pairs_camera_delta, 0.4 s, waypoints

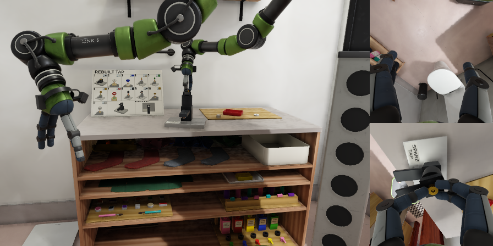R 10 -159 1346, -1 97 24, 17 -24 96, 11, tips 0 -13 128, 12 15 130, -12 14 130. L -295 61 628, -1 97 24, 81 15 -56, 126, tips 0 75 145, 12 -74 147, -12 -74 147. Base. Camera 344, 1 -97 -24

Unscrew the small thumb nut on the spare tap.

R: position x=+0 y=+0 z=+1 rotation rx=-0.1 ry=+0.3 rz=-0.2 grip=+6 thumb thumb_x=+0 thumb_y=-4 thumb_z=+0 index index_x=+0 index_y=+3 index_z=+0 middle middle_x=+0 middle_y=+3 middle_z=+0 | L: position x=+0 y=+0 z=+0 | base forward=+0 left=+0 turn_left=+0.0
